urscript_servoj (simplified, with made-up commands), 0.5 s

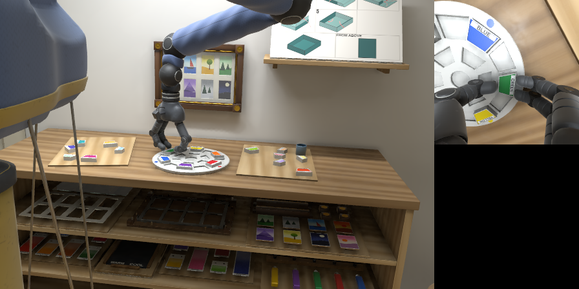R joints 77 44 -103 106 -71 -16 90, 671 -241 822, 1 0 -100, 50 87 1, 32, tips 0 -28 159, 15 26 160, -15 25 161. Torso joints 824. Base. Camera -689 -570 1263, 95 12 -29, 13 -99 3
servoj([1.3400, 0.7690, -1.7966, 1.8497, -1.2350, -0.2825, 1.5740])
rq_move(202)
set_thumb([0.000, -0.028, 0.159])
set_index([0.015, 0.026, 0.160])
set_middle([-0.015, 0.025, 0.161])
set_torso([0.824])
set_base([0.000, 0.000, 0.0000])

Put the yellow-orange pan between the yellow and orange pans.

servoj([1.3451, 0.7694, -1.7936, 1.8537, -1.2415, -0.2786, 1.5784])
rq_move(197)
set_index([0.015, 0.028, 0.160])
set_middle([-0.015, 0.027, 0.160])
set_base([0.000, 0.000, 0.0001])
